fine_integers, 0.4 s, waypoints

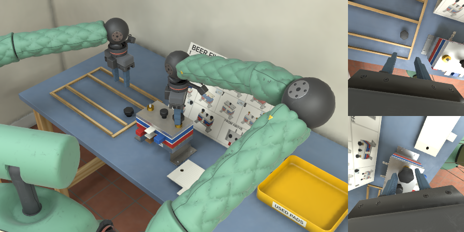R 673 -151 175, 0 0 -100, -99 -16 0, 47. L 787 111 193, 0 0 -100, -42 -91 0, 48. Camera -460 -528 1145, 73 26 -63, 32 -95 -1
67323,-15076,17532,-23871,20374,48,4655,78735,11106,19315,30679,-6690,-24,4754

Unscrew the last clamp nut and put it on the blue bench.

67288,-15004,17618,-23896,20398,-1,2855,78719,11137,19327,30678,-6689,-19,4754
